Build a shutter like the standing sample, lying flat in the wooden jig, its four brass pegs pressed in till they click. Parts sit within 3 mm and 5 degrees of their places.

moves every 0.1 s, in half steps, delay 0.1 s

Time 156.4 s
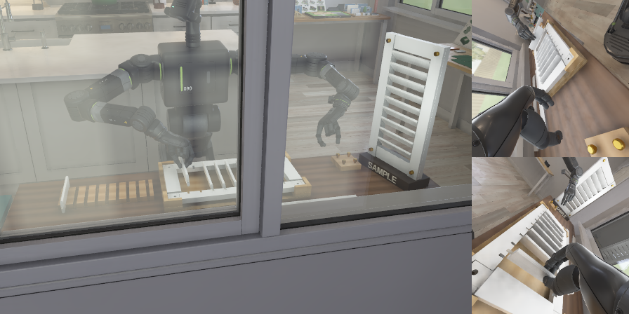C527 R453690618518597483596486522005t515536624i524556626m507557625r490542556l478542551e352648651 L591686660516591462592500540053t515487624i524419626m506419625r490460566l478461559e586633759

R527522509
R505518503
hold
R497498500499500498500
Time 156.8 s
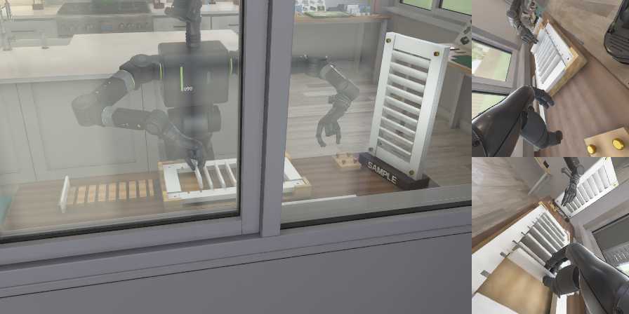C527 R461694619519597484596485522005t515536624i524556626m507557625r490543556l478542551e358651648 L591686660516591462592500540053t515487624i524419626m506419625r490460566l478461559e586633759

hold
R498500501
R494510499502502496500
R492520499505506493500
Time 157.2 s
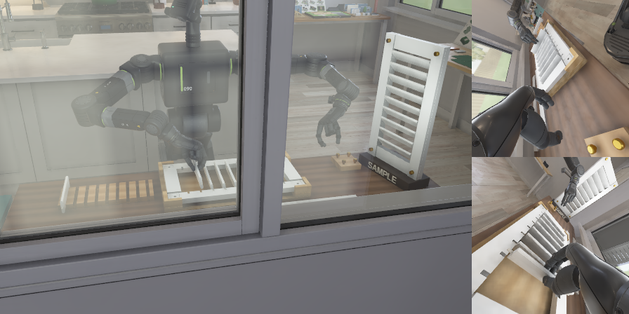C527 R462694619520597483596484522005t515536624i524556626m507557625r490543556l478542551e357652648 L592686661516591461592500540053t515487624i524419626m506419625r490460566l478461559e586633759

R489524499
R490524500502502496500
R496522501
R500516500500500500500
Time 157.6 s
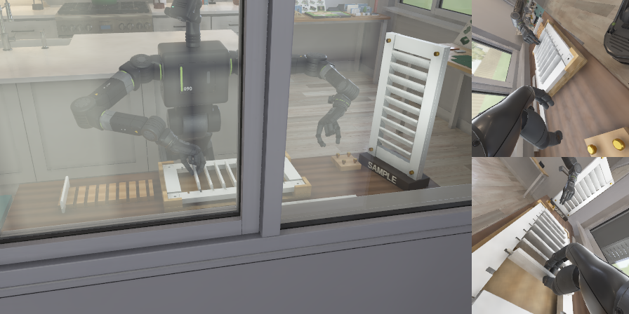C527 R460700619523596485596480519005t515536624i524556626m507557625r490543556l478542551e356654650 L591686660516591461592500540053t515487624i524419626m506419625r490460566l478461559e586633759

R505508503
R509506505
R508508504
R506506501
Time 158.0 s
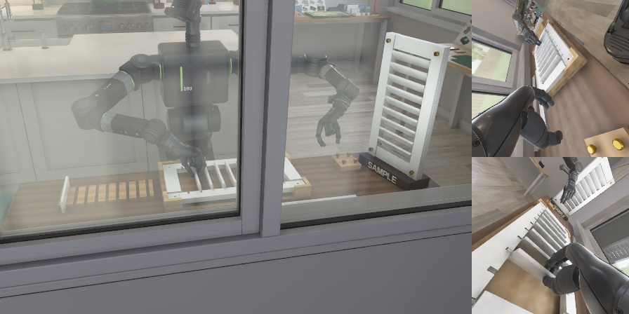C527 R461701620522596485596481519005t515536625i524556626m507557625r490543556l478542551e357655650 L591686661516591461592500540053t515487624i524419626m506419625r490460566l478461559e586633759

R500504500
R496502501
hold
hold
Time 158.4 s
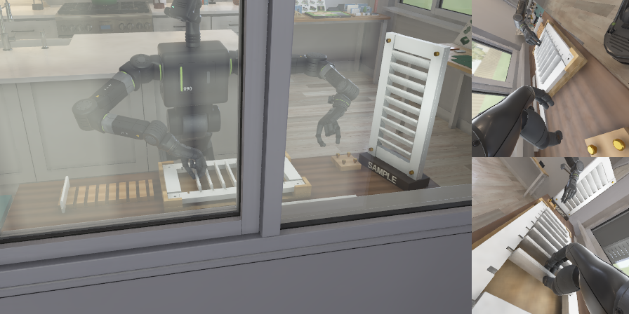C527 R461702619522596485596481519005t515536625i524556626m507557625r490543556l478542551e357656650 L591686661516591461592500540053t515487624i524419626m506419625r490460566l478461559e586633759

hold
Rt503514495i498493497m499495497
R498498501t501505499i499497499m500498499
Rt500499500i500501500m500501500
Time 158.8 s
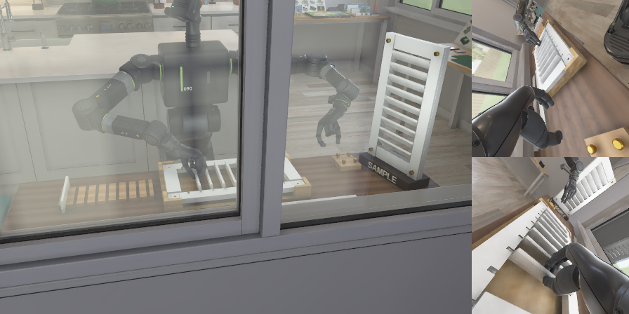C527 R461702619522596485596481519005t515536625i524556626m507557625r490543556l478542551e357656650 L591686661516591461592500540053t515487624i524419626m506419625r490460566l478461559e586633759

R498494501t500499500i500501500m500501500
R494484502t500498500i500502500m500502500
R490468503t500498500i500502500m500502500
R480456498t500495500i500507500m500505500r500499501l500499501
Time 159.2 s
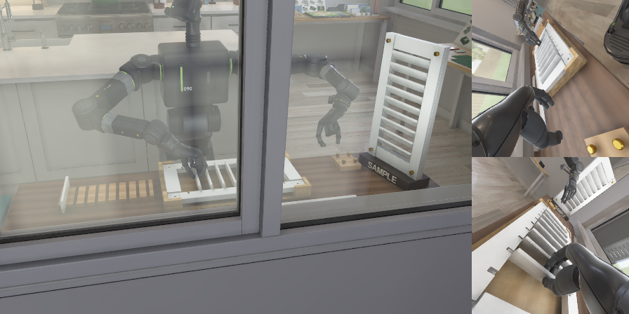C527 R461700620522596485596481519010t515534625i524558626m507559625r490543556l478542551e356654650 L591686660516591462592500540053t515487624i524419626m506419625r490460566l478461559e586633759

R466452489498500501500t501494499i500508499m500507500r500498504l500500503
R435466483500498503500m500505500l500499504e460470517
R407486480499498506500t500498500r500499507l501498506
R394496477
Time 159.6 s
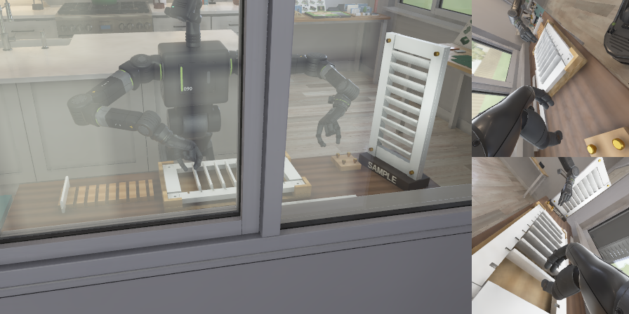C527 R451693617521597485596483520023t515528624i524566625m507565625r490541560l478541554e348649654 L592686660516591462592500540053t515487624i524419626m506419625r490460566l478461559e586633759

R394498477498500504500r500500504l500500502
R396498478499500506500r500500502l500500502
R397498477499498506500
R394498477499498506500r500500501
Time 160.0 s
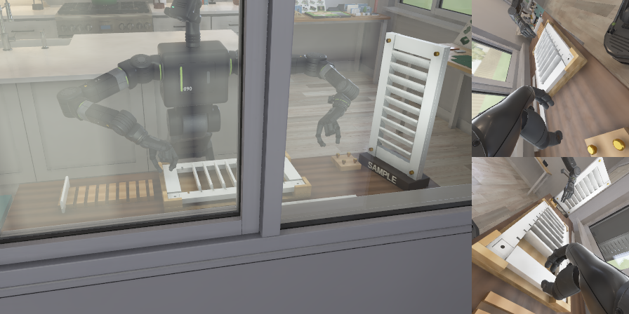C527 R428692613517597484597486520023t515528625i524566625m507566625r490540565l478540559e337646663 L591685661516591461592500540053t515487624i524419626m506419625r490460566l478461559e586633759

R394498477499500506500l501499501e466476535
R396498478499500506500e471476531
R396498478498500507500e476480527
R397500477e480486523
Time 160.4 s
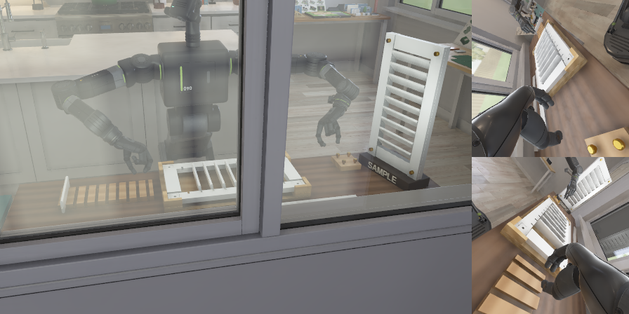C527 R409692608514597483597489521023t515528625i524566625m507566625r490540566l479539560e332642669 L591685661516591461592500540053t515487624i524419626m506419625r490460566l478461559e586633759

R396498475498498504500
R397498477499498506500
R396498478498500507500
R397498477498500507500
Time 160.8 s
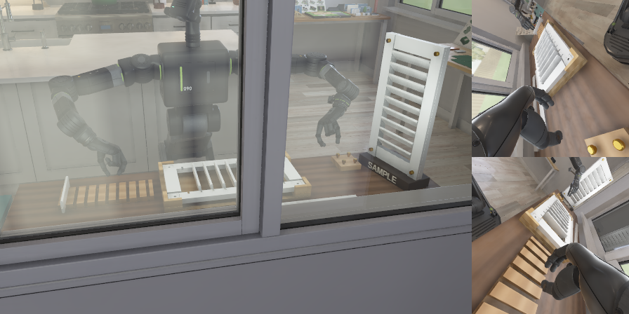C527 R384692603511598482597493522023t515528625i524566625m507566625r490540566l479539560e328639674 L591685661516591461592500540053t515487624i524419626m506419625r490460566l478461559e586633759

R397498477499500506500
R399498479499498506500
R400500477498498507500
R406508478
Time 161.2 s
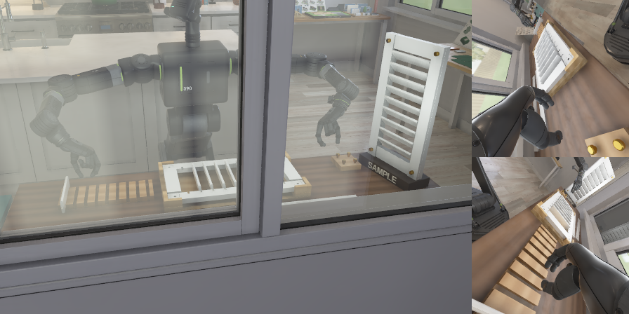C527 R364692599508598481597497523023t515528625i524566625m507566625r490540566l479539560e328639674 L591685661516591461592500540053t515487624i524419626m506419625r490460566l478461559e586633759

R419518482499500506500
R450528489e512504483
R483530495
R499518498
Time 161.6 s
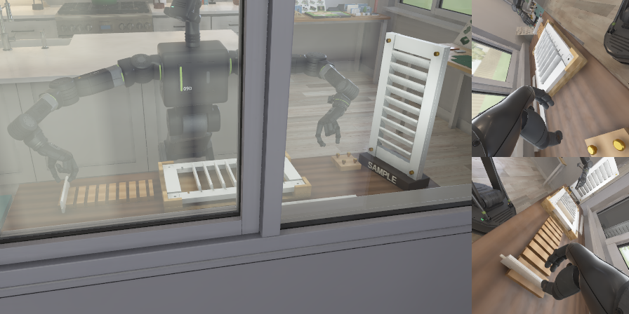C527 R347696596505598480597499523023t515528625i524566625m507566625r490540566l479539560e330640671 L591685660516591461592500540053t515487624i524419626m506419625r490460566l478461559e586633759

R500506500
hold
hold
R501516502t500504500i500499501m500498501
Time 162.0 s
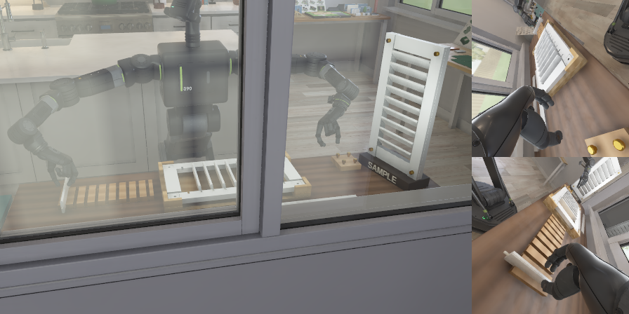C527 R347698595505598480597500523023t515528625i524566625m507566625r490540566l479539560e331641670 L591685661516591461592500540053t515487624i524419626m506419625r490460566l478461559e586633759

R501532502t500506500i500497501m500496501
R500532500t500506500i500495500m500495500
R500522500t500505500i500493500m500494500
Rt500505500i500494500m500494500
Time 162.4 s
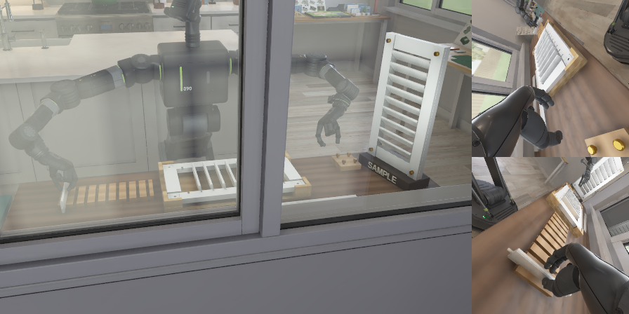C527 R347705595505598480597500523012t515534625i524561626m507560626r490540566l479539560e332643669 L591685660516591462592500540053t515487624i524419626m506419625r490460566l478461559e586633759

Rt500505500i499494500m500494500
R500498500t500501499i499493499m500498499
Rt500503499i500498499m499497499
Rt501511497i499497499m499495498r500500499l500500499
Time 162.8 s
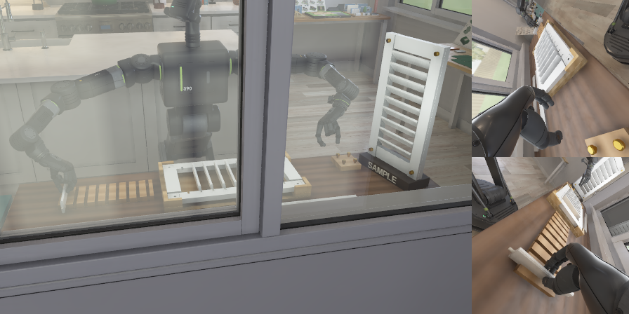C527 R347705595505598480597500523007t515534625i524556626m507557626r490540566l479539560e332643669 L591685661516591461592500540053t515487624i524419626m506419625r490460566l478461559e586633759

Rt502518495i499495498m499493497r500500497l500500497
R500494500t502521493i498492497m499491496l501500497
R500490500t502519493i498491496m500490495r500500497
R501476502m500490495r500500497l501501497
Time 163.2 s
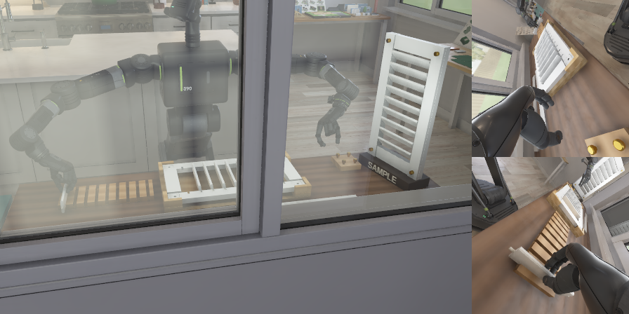C527 R347705595505598480597500523005t515537625i524557626m506557626r490540563l479539557e332643669 L591685661516591462592500540053t515487624i524419626m506419625r490460566l478461559e586633759

R501462502
R507442502r500500497l500500498
R518432506r500500497l500500498
R551444513500500503500
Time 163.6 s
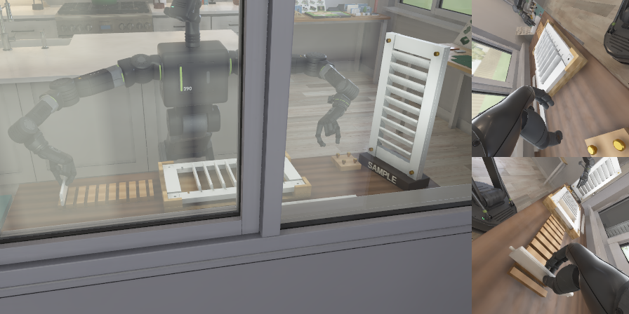C527 R348695595504598480597500523005t515537625i523557625m507557626r490540560l479539554e331641670 L591685660516591462592500540053t515487624i524419626m506419625r490460566l478461559e586633759

R585468520
R604486525500500503500r500501498l500501498
R607494525500500503500
R608498524498500504500e500498500
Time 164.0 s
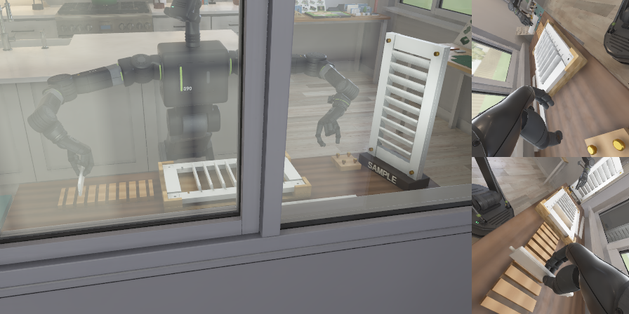C527 R368689600501598479597503523005t515537625i523557625m507557626r491541557l479540552e328638675 L591685661516591461592500540053t515487624i524419626m506419625r490460566l478461559e586633759

R608500524t501518493r499501499l500501499e505498491
R608500524500500503500e510502484
R610500525500500503500
R608498524500500503500r500502499
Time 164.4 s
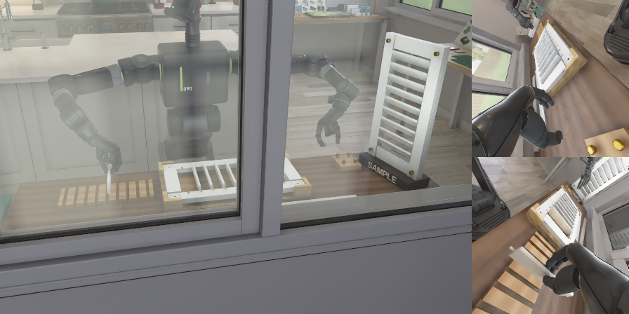C527 R392690605498598479597507523005t515537625i523557625m507557626r490542556l478541551e330639671 L591686661516591462592500540053t515487624i524419626m506419625r490460566l478461559e586633759

R607498525500500503500
R607498525497500502500
R607500525497500502500
R607500525500500503500
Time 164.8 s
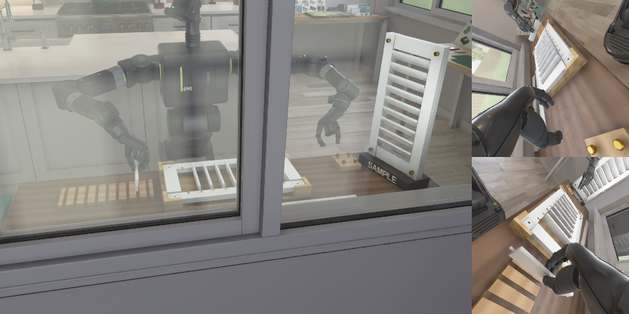C527 R412690609496597478597509522005t515537625i523557625m507557626r490543556l478541551e335641665 L591686661516591462592500540053t515487624i524419626m506419625r490460566l478461559e586633759

R607498525500500503500e554510449
R607498525498500504500
R604498525
R601500524500500503500
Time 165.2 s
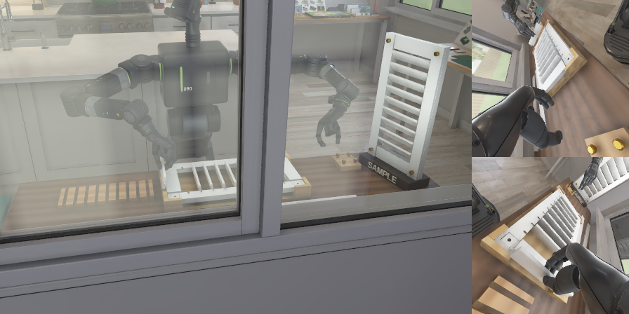C527 R438690614493597477597513522005t515537625i523557625m507557626r490543555l478541551e350645651 L591686661516591462592500540053t515487624i524419626m506419625r490460566l478461559e586633759

R589502521
R558514515498500501500
R527524509
R508518504
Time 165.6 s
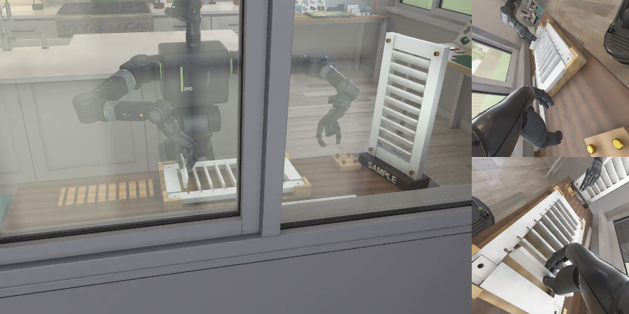C527 R451692617491597477596514522005t515537625i523557625m507557626r490543555l478541551e360647646 L592686660516591462592500540053t515487624i524419626m506419625r490460566l478461559e586633759

hold
R497498500
hold
hold
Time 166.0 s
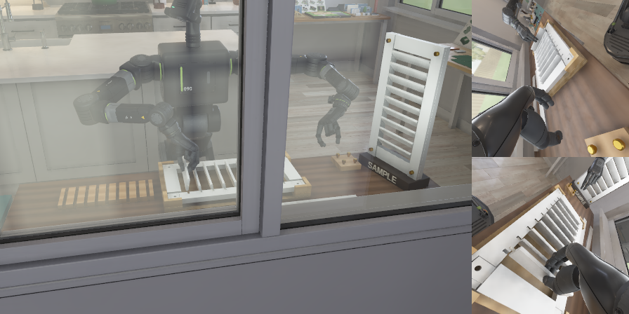C527 R452694617491597477596514522005t515537625i523557625m507557626r490543555l478541551e361648645 L591686660516591461592500540053t515487624i524419626m506419625r490460566l478461559e586633759

Ri499492497
R496498501
hold
R496498501
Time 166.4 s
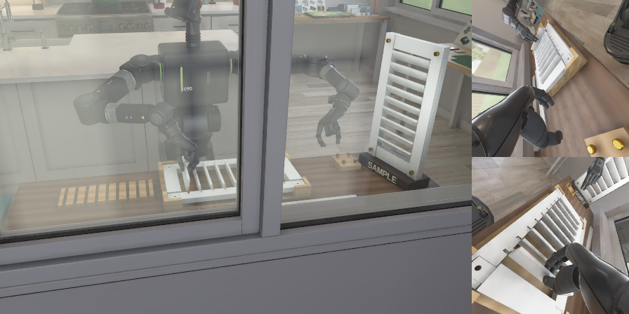C527 R452694617491597477596514522005t515537625i524557625m507557626r490543555l478541551e361648645 L591686660516591462592500540053t515487624i524419626m506419625r490460566l478461559e586633759

hold
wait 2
R493508501498500497500
R490520500498500494500
R488526502498500494500
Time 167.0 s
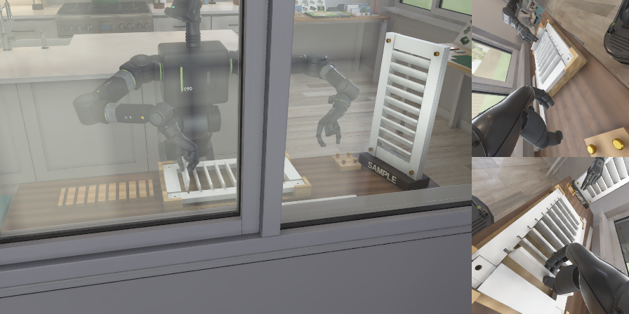C527 R452695617492597476597513522005t515537625i524557625m507557626r490543555l478541551e360649646 L592686660516591462592500540053t515487624i524419626m506419625r490460566l478461559e586633759

R493526501
R496522501
R498514501
R505508503
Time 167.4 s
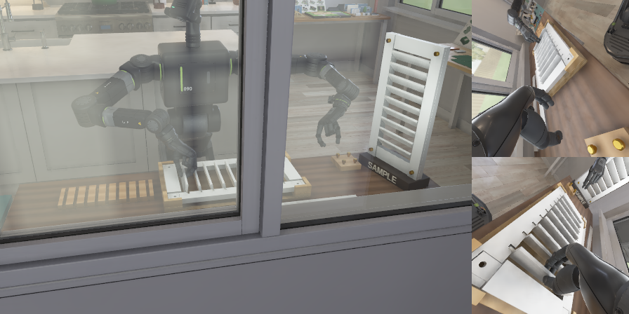C527 R450700617495597475597511522005t515537625i524557625m507557626r490543555l478541551e358652648 L591686660516591461592500540053t515487624i524419626m506419625r490460566l478461559e586633759

R509506505
R508508504e509498495
R504508502
R499504498
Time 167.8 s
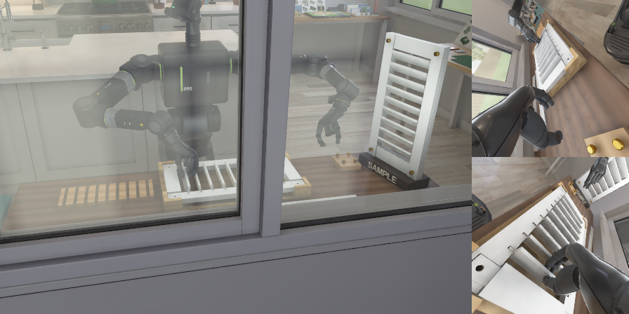C527 R452702618494597475597511522005t515537625i524556625m507557626r490543555l478541551e359652647 L591686661516591461592500540053t515487624i524419626m506419625r490460566l478461559e586633759

R494504499
hold
hold
hold
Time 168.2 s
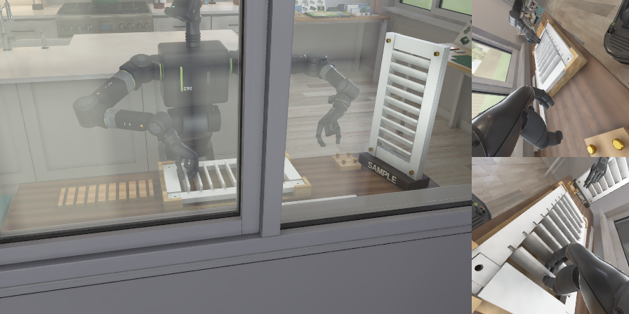C527 R452703617495597475597511522005t515537624i524556625m507557626r490543555l478541551e359652648 L591686661516591461592500540053t515487624i524419626m506419625r490460566l478461559e586633759

R496500501t501515495i499494498m499492496 L490498490501494502500
R496498501t500506499i499498500m500497499 L481498477501488504500
Rt500499500i500501500m500501500 L470500460502480506500
R498496501t500499500m500501500 L465502446503472508500
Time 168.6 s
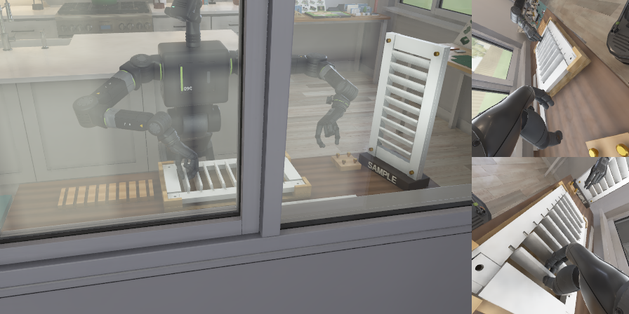C527 R452702617495597475597511522006t514536625i524557626m507557626r490543555l478541551e359652648 L589686657517591463589502545053t515487624i524419626m506419625r490460566l478461559e586634756

R498484504t500498499i500502499m500502499 L457502437505468509500
R497466505t500498500i500502500m500502500 L456502435505466509500e502508455
R483448498499500498500t500495500i500505500m500505500r500499501l500500501 L453500435506464511500
R463442489498502497500t500493500i500507500m500507500r500498504l500499503 L456500435504464512500
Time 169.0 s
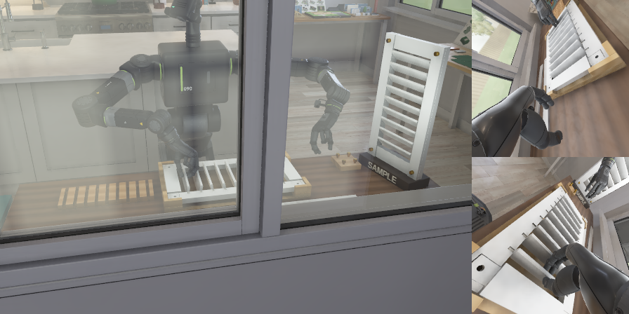C527 R451698618495597475597511522011t514533625i524560625m507560626r490543556l478541551e357649648 L581687644518594471576505565053t515487624i524419626m506419625r490460566l478461559e586637746

R431452481495504497500t500495500i500505500l501497504 L456502435503466510500
R406464478492506493500m499503500r500499506l501498505 L453502435505464509500
R396472478492508493500l500499503 L455502437505464509500
R394472477492508493500t501500500r500500502l500500502 L455502437503464510500
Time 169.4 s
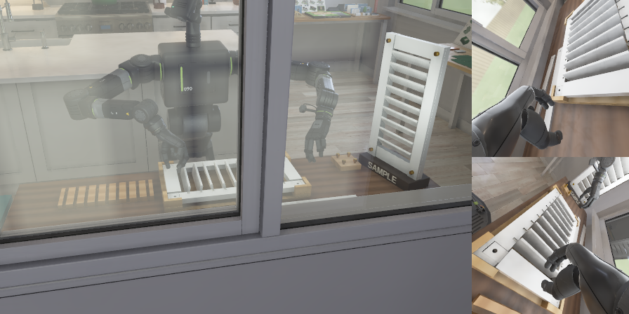C527 R439689614497596472598509519023t514528625i524565625m507566626r490541560l479539555e347646653 L573688632517596479558507581053t515487624i524419626m506419625r490460566l478461559e585639737

R394472477492508493500r500500502l500500502 L457504437504464512500
R394472477491508495500r500500502e436464567 L458502434506464511500
R396472478491508495500l501500502 L459502436506466511500
R397472477492508493500r500500502 L459502436503466510500
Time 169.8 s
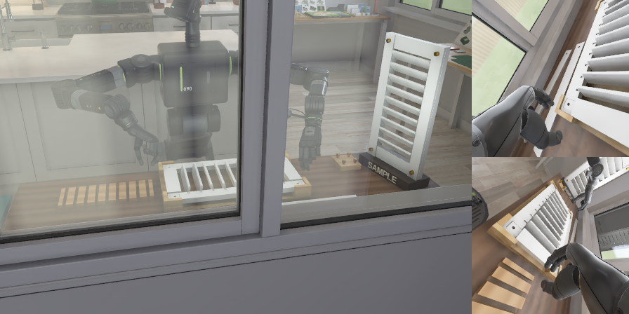C527 R416684609499594466599505513023t515528625i524565625m506566626r490541564l478539558e333639667 L563689618514598487535507594053t515487624i524419626m506419625r490460566l478461559e582641722

R401474479492508493500l500500501 L459504436505464509500
R410476480491506495500r500499501 L459504436505464509500e461500426
R429480485492504496500 L459504436504464512500
R454486491496504498500 L460504437504464512500
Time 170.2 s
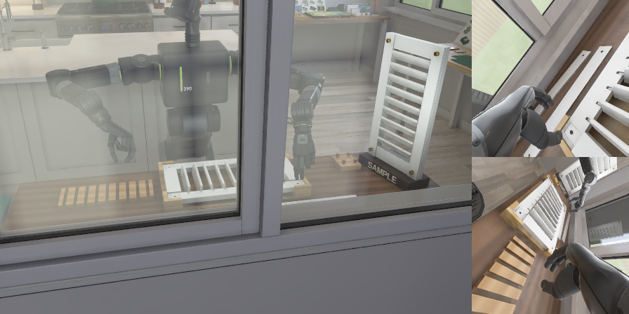C527 R393678604502591459600501507023t515528625i524565625m506566626r490540566l478539559e323632682 L553691602508600495506505600053t515487624i524419626m506419625r490460566l478461559e572642702

R480492498 L460510437505466509500
R496494501500500500500 L463520440505468509500
L473546460502476506500
L488570482500488503500
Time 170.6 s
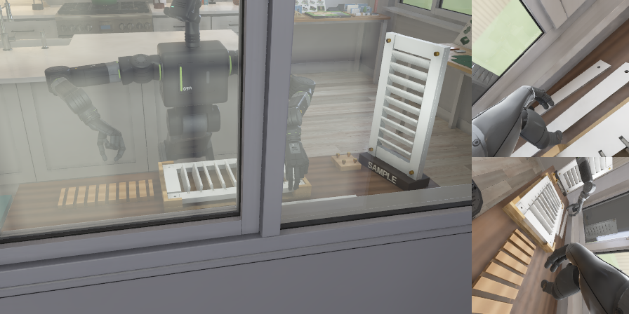C527 R389677603502591458600500506023t515528625i524565625m506566626r490540566l478539559e323632683 L544695589500600500481500598053t515487624i524419626m506419625r490460566l478461559e560645689

L498566497498496501500
L500544500
R500498503 L501520502500500500500
hold
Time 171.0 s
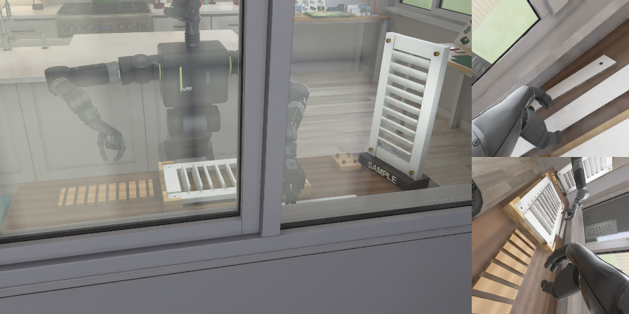C527 R389677603502591458600500506023t515528625i524565625m506566626r490540566l478539559e322632683 L543707588500600500478500598053t515487624i524419626m506419625r490460566l478461559e557650688

hold
hold
hold
hold
R505496503 L502498503
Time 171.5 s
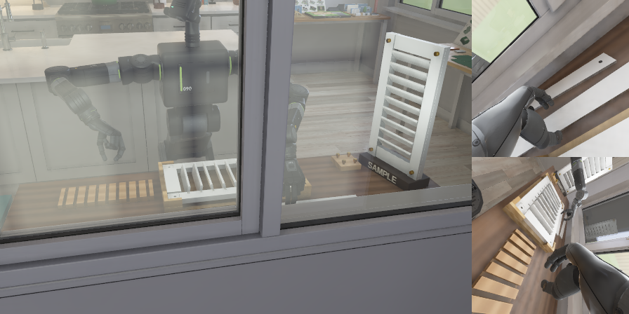C527 R389677603502591458600500506023t515528625i524565625m506566626r490540566l478539559e322632683 L543707588500600500478500598053t515487624i524419626m506419625r490460566l478461559e557650688

hold
R505496503 L502498503
hold
hold
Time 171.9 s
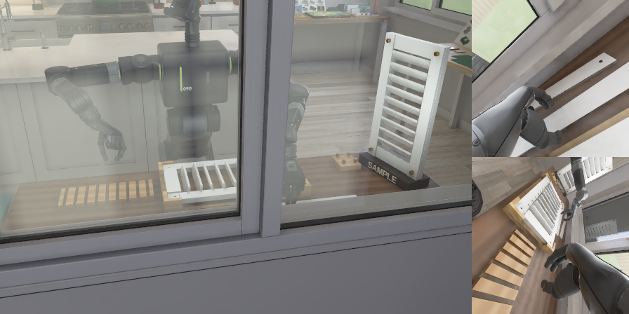C527 R389677603502591458600500506023t515528625i524565625m506566626r490540566l478539559e323632683 L543707588500600500478500598053t515487624i524419626m506419625r490460566l478461559e557650688

L502508503e500498500
L502518503
L502524503
L500524503
